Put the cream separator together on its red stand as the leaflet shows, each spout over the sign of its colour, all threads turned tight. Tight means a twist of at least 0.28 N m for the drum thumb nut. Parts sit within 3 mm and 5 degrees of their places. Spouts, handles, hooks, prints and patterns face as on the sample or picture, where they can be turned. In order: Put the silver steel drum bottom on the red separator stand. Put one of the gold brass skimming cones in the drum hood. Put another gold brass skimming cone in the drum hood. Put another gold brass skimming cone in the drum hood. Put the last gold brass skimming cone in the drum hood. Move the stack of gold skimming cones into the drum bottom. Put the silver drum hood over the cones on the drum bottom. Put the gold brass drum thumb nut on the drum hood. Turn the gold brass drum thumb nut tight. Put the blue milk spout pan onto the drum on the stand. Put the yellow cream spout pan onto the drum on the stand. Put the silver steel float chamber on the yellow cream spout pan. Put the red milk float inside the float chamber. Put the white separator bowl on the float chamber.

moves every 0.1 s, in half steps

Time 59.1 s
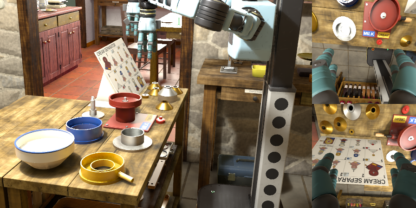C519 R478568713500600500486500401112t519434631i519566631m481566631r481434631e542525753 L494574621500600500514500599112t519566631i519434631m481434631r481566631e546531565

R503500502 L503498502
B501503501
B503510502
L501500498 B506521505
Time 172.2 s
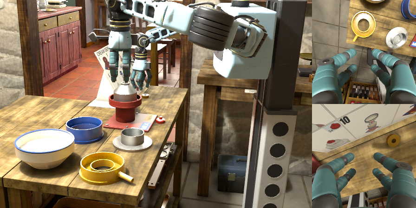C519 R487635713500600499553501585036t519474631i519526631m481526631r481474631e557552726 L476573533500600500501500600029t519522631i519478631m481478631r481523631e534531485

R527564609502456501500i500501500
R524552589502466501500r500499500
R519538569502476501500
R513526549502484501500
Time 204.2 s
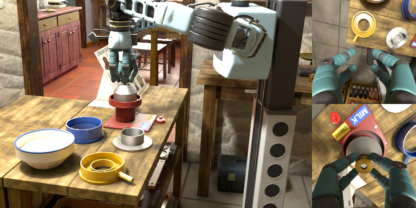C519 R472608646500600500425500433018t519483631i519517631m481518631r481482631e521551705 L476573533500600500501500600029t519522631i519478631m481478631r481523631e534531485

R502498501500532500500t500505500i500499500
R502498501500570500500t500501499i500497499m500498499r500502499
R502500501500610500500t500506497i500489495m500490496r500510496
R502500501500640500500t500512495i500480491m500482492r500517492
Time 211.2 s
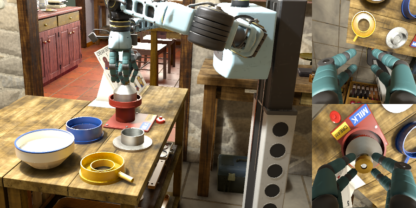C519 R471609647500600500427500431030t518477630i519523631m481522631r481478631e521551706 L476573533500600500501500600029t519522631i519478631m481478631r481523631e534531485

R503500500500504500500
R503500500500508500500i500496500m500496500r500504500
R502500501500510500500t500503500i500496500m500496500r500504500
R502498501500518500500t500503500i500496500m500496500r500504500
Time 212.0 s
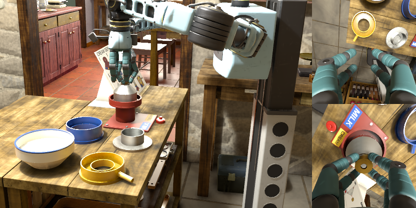C519 R471609647500600500408500460016t518483631i519516631m481515631r481485631e521552705 L476573533500600500501500600029t519522631i519478631m481478631r481523631e534531485

R503500500500648500500t500510496i500484493m500484493r500516493
R502500501500654500500t500514495i500479490m500478490r500521490e500500500
R503498500499654502500
R503498500500654503500r500519491
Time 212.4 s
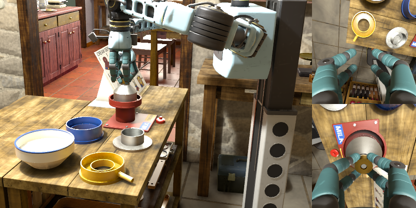C519 R471609647500600500409500540011t519486630i519513630m481513630r481487630e521552705 L476573533500600500501500600029t519522631i519478631m481478631r481523631e534531485

R503498500502654501500m500481491
R503498500500656500500
R503498500500656500500
R502498501499656502500
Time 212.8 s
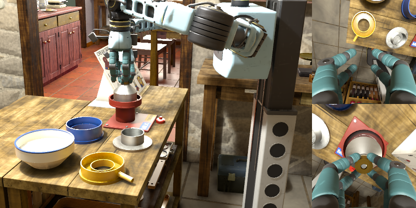C519 R472609647500600500470500595011t519486630i519513630m481513630r481487630e521553705 L476573533500600500501500600029t519522631i519478631m481478631r481523631e534531485

R502498501499654502500
R502498501502654501500e498500499
R502498501500656500500
R502498501500656500500
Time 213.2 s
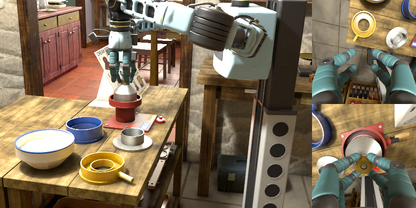C519 R472609647500600500552500585011t519486630i519513630m481513630r481487630e521554705 L476573533500600500501500600029t519522631i519478631m481478631r481523631e534531485

R502498501500650500500
R502498501500624500500
R502498501500594500500
R502498501500572500500
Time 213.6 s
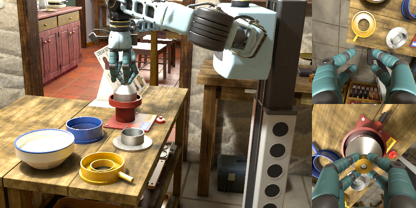C519 R472609646500600500596500529011t519486630i519513630m481513630r481487630e521555705 L476573533500600500501500600029t519522631i519478631m481478631r481523631e534531485

R502498501500560500500
R502498501500556500500
R502498501500556500500
R502498501500556500500
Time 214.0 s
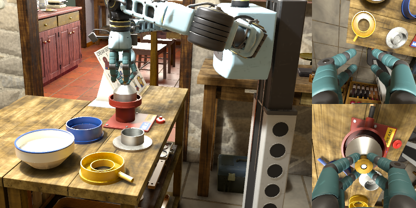C519 R472609646500600500600500497011t519486630i519513630m481513630r481487630e521555705 L476573533500600500501500600029t519522631i519478631m481478631r481523631e534531485

R502498501500556500500
R502498501500554500500
R502498501500554500500
R502498501500554500500
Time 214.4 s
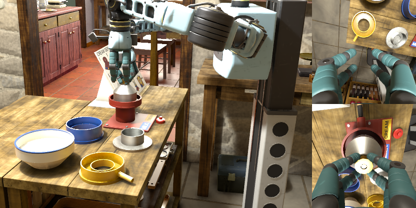C519 R472609646500600500594500467011t519486630i519513630m481513630r481487630e521556705 L476573533500600500501500600029t519522631i519478631m481478631r481523631e534531485

R502498501500554500500
R502498501500554500500
R502498501500554500500
R502498501500556500500e498496499
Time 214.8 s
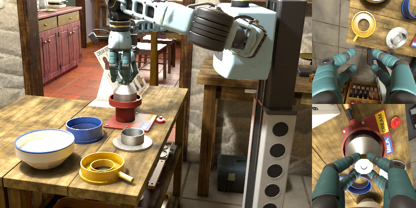C519 R471609646500600500582500443009t519487629i519512630m481513630r481488630e521556705 L476573533500600500501500600029t519522631i519478631m481478631r481523631e534531485

R502498501500554500500
R502498501500492500500
hold
hold
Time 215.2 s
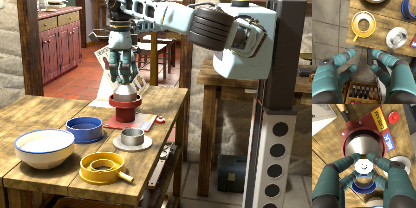C519 R471609646499600499577500436009t519487629i519512630m481511630r481488630e521556705 L476573533500600500501500600029t519522631i519478631m481478631r481523631e534531485

hold
hold
R502500501500506500500
R502500501500512500500
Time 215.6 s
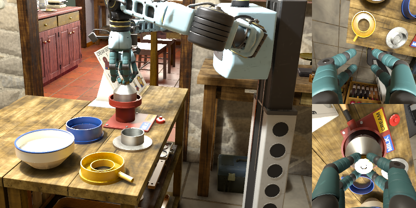C519 R471609646500600500578500438009t519487629i519512630m481511630r481488630e521556705 L476573533500600500501500600029t519522631i519478631m481478631r481523631e534531485

R502498501500516500500
R502498501500518500500
R502498501500516500500
hold
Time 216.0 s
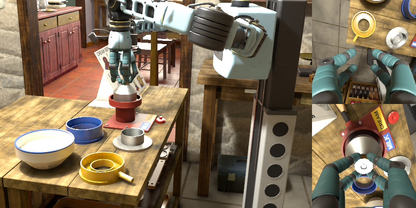C519 R471609646500600500574500432009t519487629i519512630m481511630r481488630e521556705 L476573533500600500501500600029t519522631i519478631m481478631r481523631e534531485

R502498501500510500500
R502498501500500500500
hold
hold
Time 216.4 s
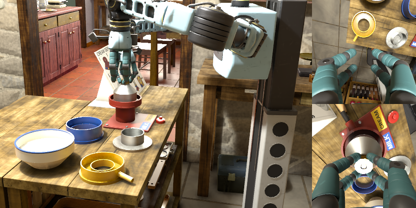C519 R471609646499600499574500433009t519487629i519512630m481511630r481488630e521556705 L476573533500600500501500600029t519522631i519478631m481478631r481523631e534531485

hold
hold
R502500501500490500500
R502500501500478500500
R502498501500466500500
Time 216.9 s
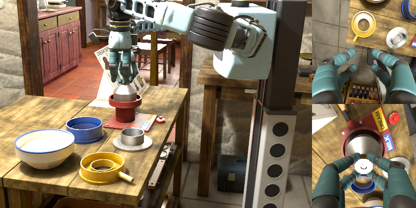C519 R471609646499600499578500437009t519487629i519512630m481511630r481488630e521556705 L476573533500600500501500600029t519522631i519478631m481478631r481523631e534531485

R502498501500464500500
R502498501500472500500
hold
hold
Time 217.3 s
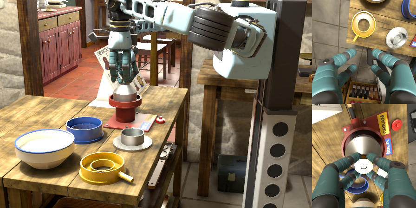C519 R471609646500600499587500450009t520487629i519513630m481510629r481488630e521556705 L476573533500600500501500600029t519522631i519478631m481478631r481523631e534531485

hold
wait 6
R503498502t499507497i500484493m500486493r500515493
R503496502t499501499i500494497m500496497r500505497
R502492501t499493501i500506500m500508500r500494500
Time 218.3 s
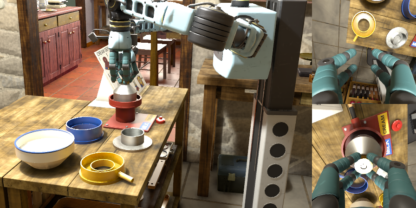C519 R472609646500600499587500451010t520487629i519513630m481511629r481488630e521556705 L476573533500600500501500600029t519522631i519478631m481478631r481523631e534531485

R502484501t499491502i500510501m500512502r500490501
R502468501t499491502i500510502m500512502r500489502
R503456502t499494501i500508501m500510501r500491501
R503464500t500498500i500503500m500503500r500497500
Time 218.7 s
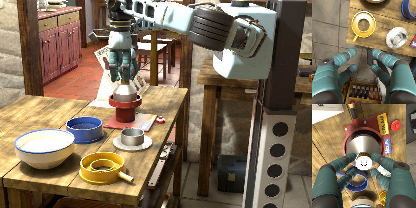C519 R471605647499600499587500451029t519477631i519523631m481523631r481477631e521555706 L476573533500600500501500600029t519522631i519478631m481478631r481523631e534531485

R503478500
Rt500501500i500499500
R502496501m500499500r500501500
hold
hold
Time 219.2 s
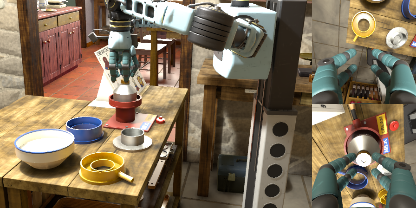C519 R471603647500600499587500451030t519477631i519523631m481523631r481477631e521554706 L476573533500600500501500600029t519522631i519478631m481478631r481523631e534531485

B500499497
B500497487
B500493474
B499489460
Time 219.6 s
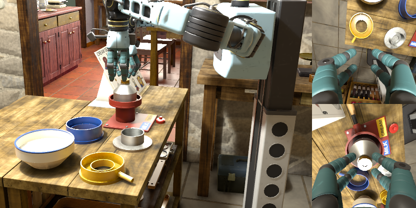C519 R473602651500600500585500448029t518477631i519523631m481523631r481477631e525554709 L474574538500600500505500600029t519522631i519478631m481478631r481523631e530531488

B499486447
B499484437
B498482430
B498480426
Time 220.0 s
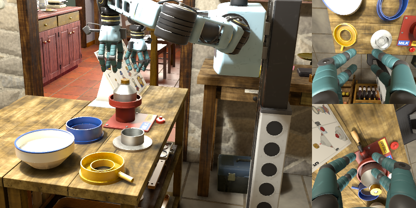C519 R485603678500600500575500434029t518477631i519523631m481523631r481477631e546554725 L465574566500600500522500597029t519522631i519478631m481478631r481523631e512531507

B498480423
B498480424
B498481428
B499483435
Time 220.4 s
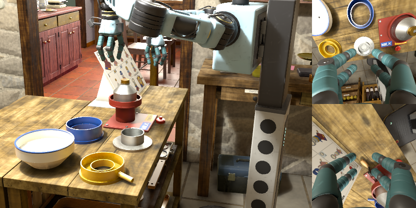C519 R506603707499600499558500419029t518477631i519523631m481523631r481477631e576554740 L462573603500600500543500590029t519522631i519478631m481478631r481523631e494531534

B499486443
B499489454
B499492468
B500495482
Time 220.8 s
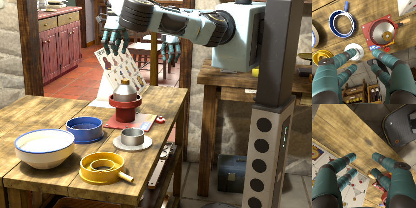C519 R523603723499600499546500411029t518477631i519523631m481523631r481477631e596554745 L465573626500600500555500583029t519522631i519478631m481478631r481523631e487531553

hold
hold
hold
hold
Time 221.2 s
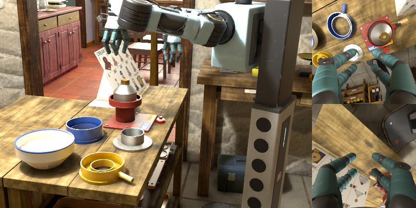C519 R523603724499600500545500411029t518477631i519523631m481523631r481477631e597554746 L464574627500600500556500583029t519522631i519478631m481478631r481523631e486531554

hold
hold
hold
hold
hold
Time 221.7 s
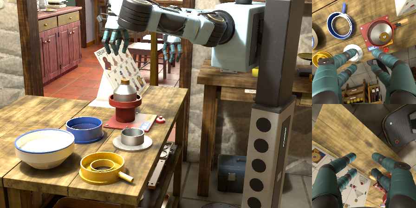C519 R524602724499600500545500411029t518477631i519523631m481523631r481477631e597554746 L464573627500600500556500583029t519522631i519478631m481478631r481523631e486531554

L500500500
L492504501501504506500
L479510502503508512500
L463518503506514522500
L446524506506520532500
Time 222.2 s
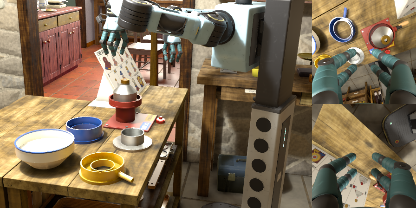C519 R524603724499600500545500411029t518477631i519523631m481523631r481477631e597554746 L461575627495600501559502581029t519522631i519478631m481478631r481523631e486532554

L429528505507528542500
L415526508507536552500
L404522509504546562500
L396514511500556572500e506530478
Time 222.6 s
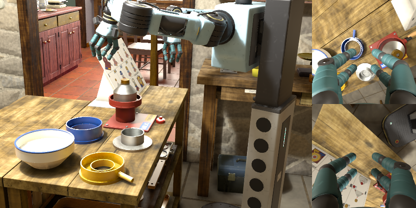C519 R524602724499600500545500411029t518477631i519523631m481523631r481477631e597554746 L448579629471595508570516569029t519522631i519478631m481477631r481523631e487534552

L393504514493566581500e508534476
L397490516483574591500e510536473
L407484519475582598500e515540466
L423494521463588602500
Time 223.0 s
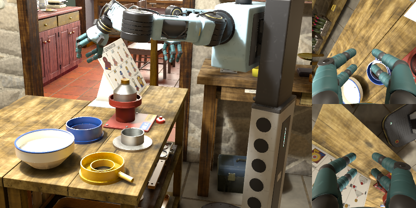C519 R524602724499600500545500411029t518477631i519523631m481523631r481477631e597553746 L430579632437575520575554538029t519522631i519477631m481477631r481523631e488540547

L445512522453592602500
L474540526441598601500
Re500500500 L496538559436612604500e516542477
L521490617432632621500
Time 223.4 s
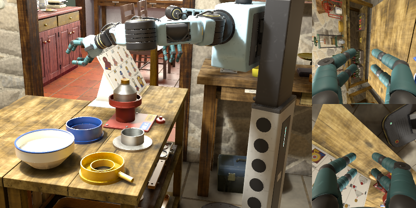C519 R524602724499600500545500411029t518477631i519523631m481523631r481477631e597553746 L422581636420546539547588492029t519522631i519477631m481477631r481523631e491546542

L550444663426648639500
L586432677421656655500
L618462658417654665500
L633512619413652667500
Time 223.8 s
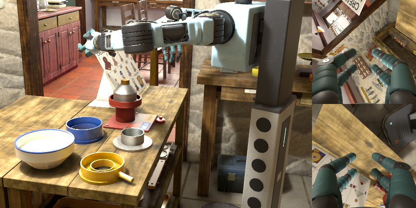C519 R524603724499600500545500411029t518477631i519523631m481523631r481477631e597553746 L433573664453517587441567455029t519522631i519477631m481477631r481523631e488548547

L629562571411648663500
L607602523409644656500
L575630478408640643500e476504557
L539640437407636628500e478506558
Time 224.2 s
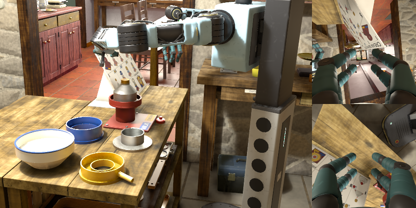C519 R524602724499600500545500411029t518477631i519523631m481523631r481477631e597553746 L452586672503545589403479514029t519522631i519477631m481477631r481523631e484549555

L503636404404628611500e479510559
L476618381403618593500e484506553
L456592367405606577500e485502551
L444564363408594559500e487502548
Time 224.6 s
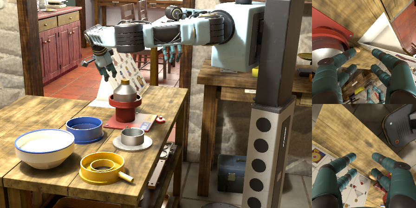C519 R524603724499600500545500411029t518477631i519523631m481523631r481477631e597553746 L451607655513587547456462582029t519522631i519477631m481477631r481523631e481550563

L440536365411580544500e490502545
L444514377418566532500e491502543
L451498390426552523500e493504537
L461488407437540516500e493506537
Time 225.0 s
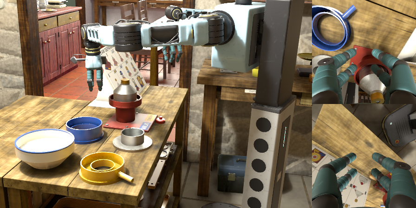C519 R524603724499600500545500411029t518477631i519523631m481523631r481477631e597554746 L441612634503600501498499600029t519522631i519477631m481477631r481523631e480551568

L470484426449530510500e495506531
L478484445461522506500
L489488465473514503500
hold
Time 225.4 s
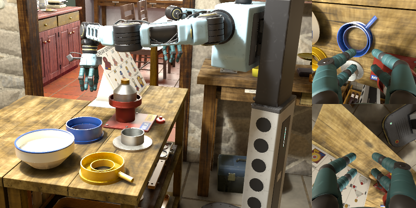C519 R524603724499600500545500411029t518477631i519523631m481523631r481477631e598553746 L437610623497597477512523597029t519522631i519477631m481477631r481523631e480551571

hold
hold
L501498498
hold
hold
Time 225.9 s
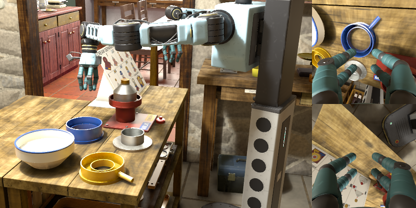C519 R524602724499600500545500411029t518477631i519523631m481523631r481477631e598553746 L436610622497597474513526596029t519522631i519477631m481477631r481523631e480551572

R500500490501494498500i500499500m500499500r500501500 L503510500
R498500479501486498500 L503522500
R495506466502472497500 L503542500
R491512454504462495500 L501558498
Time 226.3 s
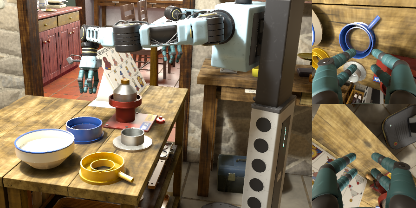C519 R523603721500600501553500415029t518477631i519522631m481522631r481478631e596553745 L436614623497597474513526596029t519522631i519477631m481477631r481523631e480552572

R490520443505448494500 L501576498
R488524435508438493500 L501586498
R489528427509428491500 L501586498
R487530426511420491500 L503578500
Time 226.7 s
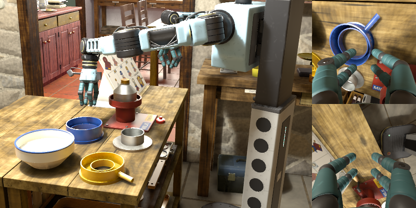C519 R521607711504600506579500438029t518477631i519522631m481522631r481478631e588555742 L436627622497597474513526596029t519522631i519477631m481477631r481523631e480557574

R489532427513416492500 L504562498
R490532429514414495500 L504544498
R491530431512414497500 L503524500
R491530434514414498500
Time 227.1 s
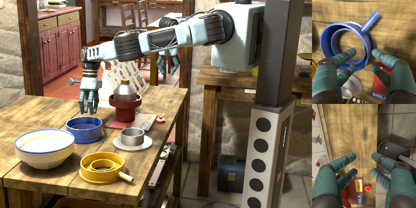C519 R519612699503599515598500482028t518477631i519522631m481522631r481478631e579556738 L436635622497597474513526596029t519522631i519477631m481477631r481523631e480560576

R492530437514414501500
R490530439514416501500
R490528439513416502500 L503498500500498500500
R492528440514414505500
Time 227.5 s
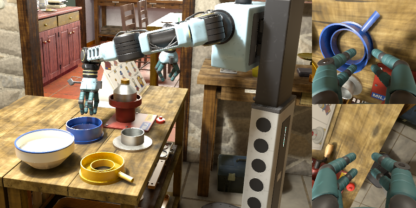C519 R516617690494597522596500528028t518477631i519522631m481522631r481478631e573557733 L436635622497597474513526596029t519522631i519477631m481477631r481523631e481561576

R494528441512414507500
R495528442511414508500
R494528444510414510500
R494528444510414510500
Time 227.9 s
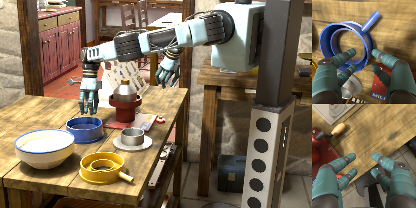C519 R515622680479595522572500570028t518477631i519522631m481522631r481478631e569557730 L436635622497597474512526596029t519522631i519477631m481477631r481523631e481561576

R492530442509414511500
R494530441508414513500
R494530441505414514500
R494530441504414515500
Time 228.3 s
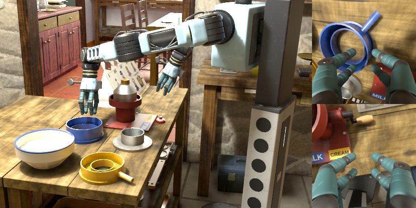C519 R513627671464592513532499595028t518477631i519522631m481522631r481478631e568557729 L436635622497597474512526596029t519522631i519477631m481477631r481523631e481561576

R494532441501414516500e500500500
R492532440499414514500e498498499
R490534439498414516500e497498498
R488534435497414515500
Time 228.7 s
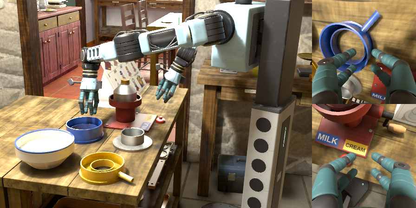C519 R511632660455589494485499599028t518477631i519522631m481522631r481478631e567557728 L436635622497597474512526596029t519522631i519477631m481477631r481523631e480561576

R488534435495418514500
R487534436493424512500
R488532442492436511500
R490528449493446510500
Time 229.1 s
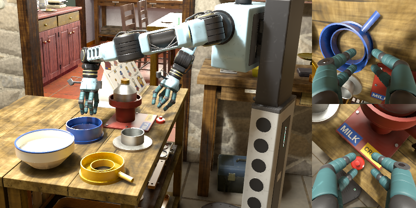C519 R508638650456586473446499584028t518477631i519522631m481522631r481478631e565558726 L436635622497597474512526596029t519522631i519477631m481477631r481523631e480561576

R492522460495460506500
R495516469496470505500
R497508480
hold
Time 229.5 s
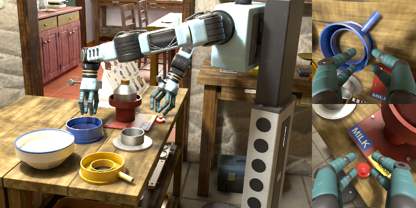C519 R507640644459584464433499574028t518477631i519522631m481522631r481478631e562558723 L436635622497597474512526596029t519522631i519477631m481477631r481523631e480561576

hold
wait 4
R503500500 L503498502
hold
hold
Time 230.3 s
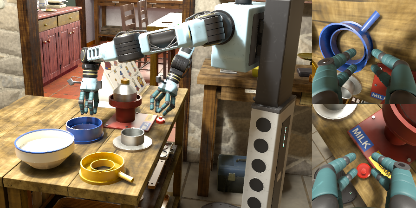C519 R507641644459584464433499574028t518477631i519522631m481522631r481478631e562558723 L436635623497597474512526596029t519522631i519477631m481477631r481523631e481561576

hold
L503514500t500495500i500505500m500505500r500495500
L501530498500502503500
R503500502 L501542498t500495500i500505500m500506500r500495500
L503544500t500495500i500505500m500506500r500495500
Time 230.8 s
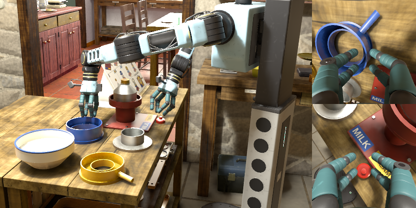C519 R507641644459584464433499574028t518477631i519522631m481522631r481478631e562558723 L436639622496597474513526596020t519518631i519482631m481482631r481518631e481562577

L503536500t500495500i500505500m500505500r500495500
R503500500 L503524500500500500500t500495500i500505500m500505500r500495500
Lt500495500i500505500m500506500r500495500
Lt500495500i500505500m500505500r500495500
